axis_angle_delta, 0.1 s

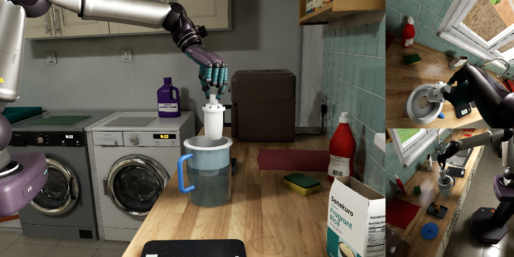R 641 30 309, 0 -1 -100, 74 -67 0, 7, tips 15 30 124, 15 60 125, 7 45 63, -10 43 56, -22 42 51. Base. Camera 488 -849 438, 10 97 -24, 99 -11 -4

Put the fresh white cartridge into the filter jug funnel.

position: -1.7 1.5 -0.7; rotation: 0.41 0.05 0.91 1.1; gripper: 0.0; thumb: 0.4 3.1 -1.3; index: 0.6 -3.0 -1.5; middle: 0.0 0.0 0.0; ring: 0.0 0.0 0.0; little: 0.0 0.0 0.0
